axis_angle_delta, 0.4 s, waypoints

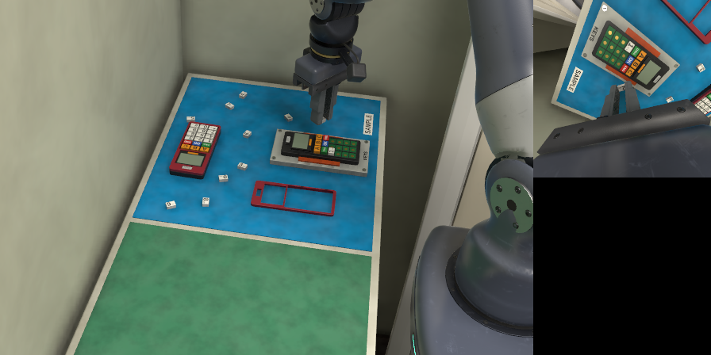R 335 -346 54, 1 0 -100, 65 76 0, 14. Base. Camera 318 643 772, 8 -74 -66, -99 -15 5

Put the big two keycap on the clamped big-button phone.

position: -2.2 4.1 -0.4; rotation: -0.01 0.01 1.00 36.0; gripper: 1.1
base: 0.0 0.0 0.0
